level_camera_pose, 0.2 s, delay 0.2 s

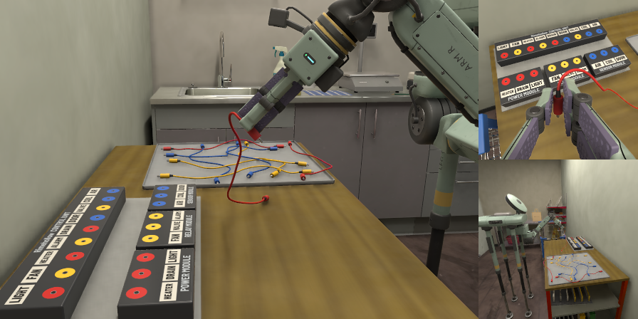R 21 106 617, -66 73 17, 25 -1 97, 13. Base. Camera 357, 0 27 96, 100 0 0
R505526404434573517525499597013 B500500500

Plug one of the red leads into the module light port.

R482544397431572505506500600012
